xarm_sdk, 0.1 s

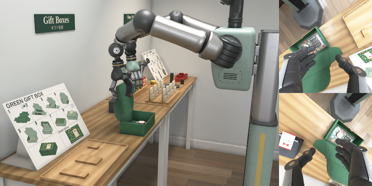R 589 -109 993, -14 2 -99, -64 76 10, 54, tips 0 -37 145, 23 35 147, 0 35 146, -23 35 147. L 572 113 991, -14 -2 -99, 59 80 -10, 54, tips 0 37 145, 23 -35 147, 0 -35 146, -23 -35 146. Base. Camera -15 1545 1408, 32 -91 -25, -94 -33 2
right.set_servo_cartesian([589.4, -108.6, 992.6, 174.0, -5.6, -139.1])
right.set_gripper_position(366)
right.move_thumb(0.0, -36.7, 144.8)
right.move_index(23.0, 35.3, 146.6)
right.move_middle(0.0, 35.4, 146.5)
right.move_ring(-23.0, 35.2, 146.7)
left.set_servo_cartesian([571.9, 113.4, 991.2, -174.2, -6.0, 143.0])
left.set_gripper_position(365)
left.move_thumb(0.0, 36.9, 145.1)
left.move_index(23.0, -35.4, 146.6)
left.move_middle(0.0, -35.0, 146.5)
left.move_ring(-23.0, -35.5, 146.3)
base.move(0.0, 0.0, 0.0)

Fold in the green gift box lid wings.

right.set_servo_cartesian([606.2, -101.9, 992.7, 173.8, -6.1, -133.1])
right.set_gripper_position(373)
right.move_thumb(0.0, -37.1, 144.4)
right.move_index(23.0, 35.9, 146.6)
right.move_middle(0.0, 36.4, 146.1)
right.move_ring(-23.0, 35.1, 146.6)
left.set_servo_cartesian([598.6, 127.2, 992.1, -173.4, -6.9, 136.9])
left.set_gripper_position(370)
left.move_thumb(0.0, 37.3, 145.1)
left.move_index(23.0, -35.8, 146.6)
left.move_middle(0.0, -35.3, 146.5)
left.move_ring(-23.0, -35.8, 146.4)
